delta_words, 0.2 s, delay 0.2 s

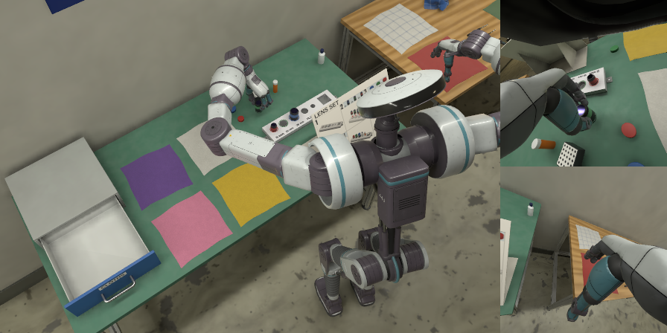R 745 1460 1403, 0 100 0, -14 0 99, 119, tips 21 -14 152, 30 130 154, 6 130 155. L -38 1660 1392, 0 100 0, -84 0 53, 27, tips 21 -33 153, 30 -81 155, 6 -80 154. Base. Camera 1742, -4 85 53, 100 5 0

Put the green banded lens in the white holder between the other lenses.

R right 0t500500500i500500500 L right 37 up 25 near 16 tipaway 0 close 15t501482495i499513496m500506498 B500500500
